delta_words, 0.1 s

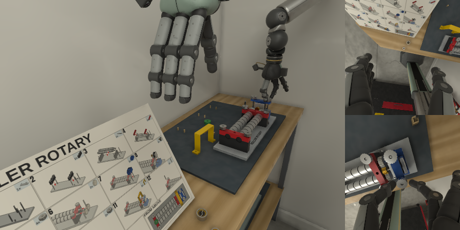R 402 337 850, 1 100 0, 81 -1 59, 28, tips 0 -24 145, 23 102 129, 0 22 146, -23 102 129. L 30 84 325, 0 100 1, 53 -1 85, 126, tips 0 76 145, 23 -74 147, 0 -74 147, -23 -74 147. Base. Camera 473, -3 43 90, 100 6 0

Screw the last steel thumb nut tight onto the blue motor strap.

R right 0 close 4t500504500i500499501m500497500r500500500 L right 0t500500500i500500501m500500500r500500500
